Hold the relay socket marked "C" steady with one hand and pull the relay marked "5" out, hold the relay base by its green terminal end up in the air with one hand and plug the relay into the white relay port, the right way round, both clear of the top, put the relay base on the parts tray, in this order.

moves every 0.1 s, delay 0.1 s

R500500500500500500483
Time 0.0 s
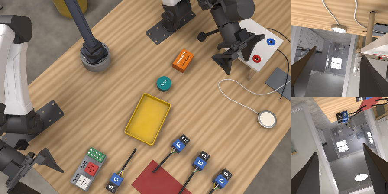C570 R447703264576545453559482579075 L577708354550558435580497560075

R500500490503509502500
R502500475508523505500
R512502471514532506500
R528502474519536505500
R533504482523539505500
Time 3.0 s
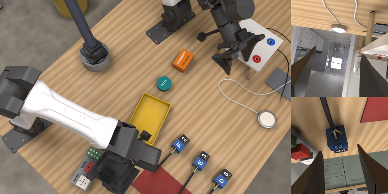C570 R483725269471584454587503450058 L577708354550558435580497560075

R489529491499500505500
R490522492
R493516493
hold
hold
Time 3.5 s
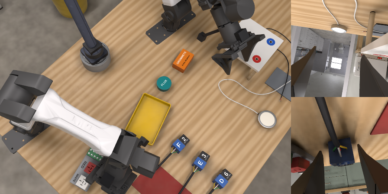C570 R481731268468583454586505450058 L577708354550558435580497560075

hold
R495507497499500503460
R495507497499500503460
R494507498499500503460
R494507498500500503490
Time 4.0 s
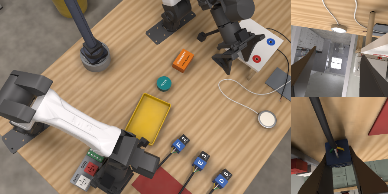C570 R481732267469583453587504450032 L577708354550558435580497560075

R494507498500500503490
R494507498500500503490
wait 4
R499484499501498501500 L493489482491503504479
R504464502502495497500 L487478464482506508500
R511451513504488489500 L479471451475509513500
R519442525506480479500 L473464442470512517500
R522439537507474471500 L468459440468513519500
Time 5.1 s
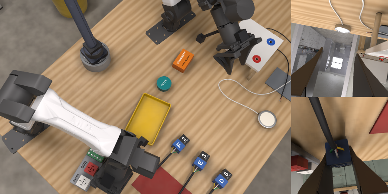C570 R482726269474585454589502455032 L573707347542554428582510556054

R519445546508470468500 L465455441467514521500
R513458552510466469500 L462454444469516522500
R510468552510466470500 L459454448470517524500
R511469547509467469500 L456453452472519525500
R513466543508467466500 L452452456474521526500
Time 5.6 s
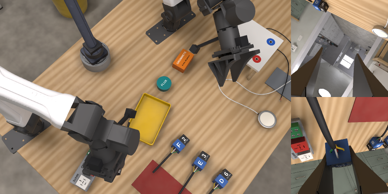C570 R484710281513590458595476478032 L563699333523541412583540539054

R515462543507467465500 L449450462476523526500
R515461545507466464500 L446449468478525527500
R515460547506466464500 L444449475480527527500
R514460548506466464500 L442449482482528528500
R512459549505466463500 L440451489485531528500
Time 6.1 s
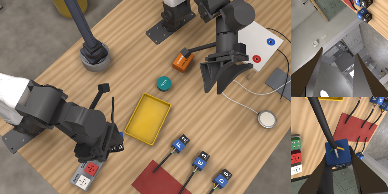C570 R486698296558579478581442506032 L546688323490522403571570508054

R511458548505466463500 L439452495488533528500
R510457547505466462500 L438454502491535527500
R509456548505466462500 L438456509493537526500
R508454551506466461500 L439459516497538525500
R505452556507465461500 L441463522500539523500
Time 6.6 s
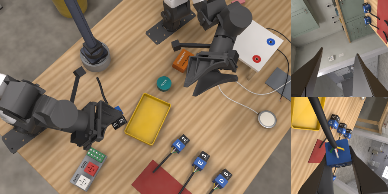C570 R488688310584554505552417523032 L528678322454506411546587482054

R502451556507465460500 L444469526503539521500
R500451554507465461500 L447475527505538518500
R499459551507466464500 L448487528508534515500
R499468547507468469500 L449497527510529512500
R498477541507472475500 L453500524508522508500
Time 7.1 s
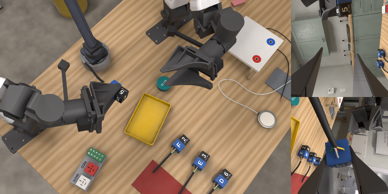C570 R488678325590521538512404525032 L510673329425498434519595476054

R497485535506477481500 L458501520
R496489527504482486500 L468503515504509503500
R495490519503487489500 L478504511
L487501507
R497493508
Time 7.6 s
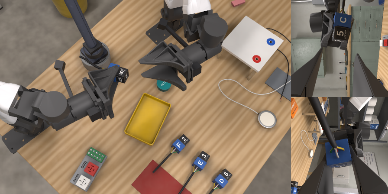C570 R488675333584508554496402521032 L499673334416498446512597479054

hold
hold
hold
L497500501500499501500
L490499496499497502500
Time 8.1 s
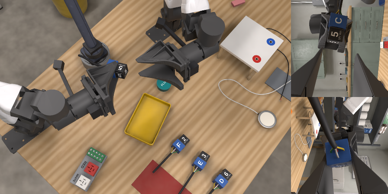C570 R488674334583505556492403521032 L499673334416498445512597478054

L482497490497495504500
L476493487496496503500
L474490485495497502500
L480492485
L487493487
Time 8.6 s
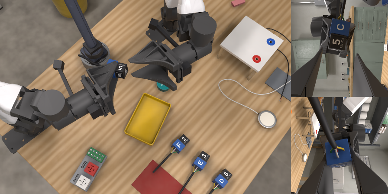C570 R488674334583505556491403521032 L492672332417495445510597476054

hold
L497492490497498500500
hold
hold
L495496493
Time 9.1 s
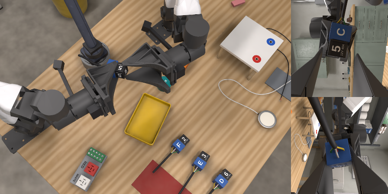C570 R488674334583505556491403521032 L490671331418495444510597476054

L492498493499500499500
L490497492
L489495492
L492495492499500499500
L495496492
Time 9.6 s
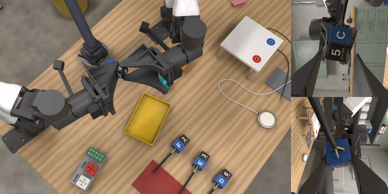C570 R488674334583505556492403521032 L488671330417495445510596475054

hold
hold
hold
L499498495500500499460
L499498495500500499460
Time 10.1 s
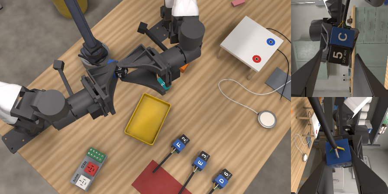C570 R488674334583505556492403521032 L487671329417495445510596475050

L499498495500500499460
L499498495500499500461
hold
hold
L499498495
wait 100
L499496495498499500510
L500495496497499500506
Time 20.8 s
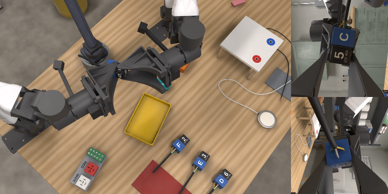C570 R488674334583505556492402520032 L487670329417495445510596475040

L503495499497497501500
L507496502496496502500
L509497504
L508499506497496502500
L507500506
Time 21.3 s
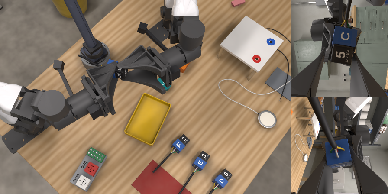C570 R488674334583505556492402520032 L488670329418494444510596474046

hold
hold
hold
L502498502498498501460
L502499502499498501460
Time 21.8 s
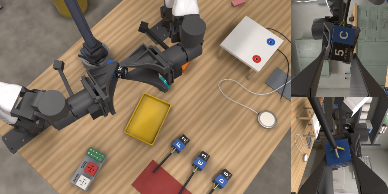C570 R488674334583505556492402520032 L489670330418493443510596473034

L502499502499498501466
hold
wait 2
R478495519496485492500 L518500484507489509500
R460492533492473486500 L531501470513482516500
R456491536491471485500 L534501467515480517500
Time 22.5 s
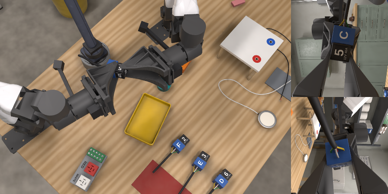C570 R488674334582504557491402520032 L489671330419492442509596474027

R455494536493470489500 L536498465511478514500
R447507541505467507500 L547482457495469501500
R439521545517464525500 L558465450479459489500
R435526547522462532500 L562458447473455484500
R433525547522462533500 L564459446473455485500
